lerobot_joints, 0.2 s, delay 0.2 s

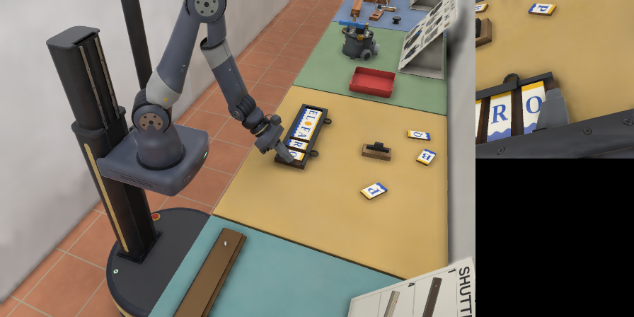R joints -28 35 125 -134 31 -21, 465 120 34, 74 -3 -68, -4 -100 1, 0. Torso joints 499. Base. Camera 635 -730 795, -28 69 -67, 93 37 -1
{"j1.pos": -27.9, "j2.pos": 34.7, "j3.pos": 124.9, "j4.pos": -133.8, "j5.pos": 31.3, "j6.pos": -20.8, "grip.pos": 0, "t1.pos": 499.3, "forward.pos": 0.0, "left.pos": 0.0, "turn_left.pos": 0.0}

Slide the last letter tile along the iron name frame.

{"j1.pos": -29.3, "j2.pos": 34.8, "j3.pos": 124.3, "j4.pos": -131.4, "j5.pos": 31.3, "j6.pos": -22.1, "grip.pos": 0, "t1.pos": 499.3, "forward.pos": 0.0, "left.pos": 0.0, "turn_left.pos": 0.0}
